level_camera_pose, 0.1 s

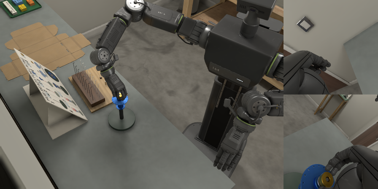R -97 956 818, 0 100 0, 68 0 -73, 29, tips 13 19 104, 20 61 105, 6 61 105, -8 34 55, -18 33 50. L 273 808 438, 0 100 0, 60 0 80, 81, tips 13 10 103, 18 -89 104, 3 -90 105, -11 -90 102, -24 -88 86. Base. Camera 1155, 0 76 65, 100 0 0
R476739454500600500568500427029t500500500i500500500m500500500r500500500l500500500 L568702360500600500560500580081t500500500i500500500m500500500r500500500l500500500 B500500500

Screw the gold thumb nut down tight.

R475739454499600500557500418028t499500500i500499500r500500501l501500499
